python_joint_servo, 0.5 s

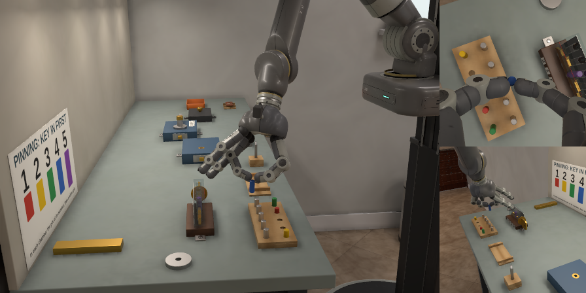R joints -2 39 24 116 70 5 -25, 587 299 115, 31 43 -85, 86 -50 6, 4, tips 0 -16 158, 30 111 167, 0 12 160, -30 112 167. Torso joints 865. Base. Camera 791 1256 504, -13 -95 -30, -99 14 -3
arm.servo_j([-0.026, 0.676, 0.422, 2.031, 1.229, 0.079, -0.442])
arm.gripper.move(0.004)
arm.move_thumb(0.000, -0.016, 0.158)
arm.move_index(0.030, 0.111, 0.167)
arm.move_middle(0.000, 0.012, 0.160)
arm.move_ring(-0.030, 0.112, 0.167)
torso.move(0.865)
base.move(0.000, 0.000, 0.000)

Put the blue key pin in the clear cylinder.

arm.servo_j([-0.122, 0.699, 0.107, 1.837, 0.942, 0.407, -0.355])
arm.gripper.move(0.000)
arm.move_thumb(0.000, -0.014, 0.157)
arm.move_index(0.030, 0.111, 0.168)
arm.move_middle(0.000, 0.009, 0.159)
arm.move_ring(-0.030, 0.110, 0.168)
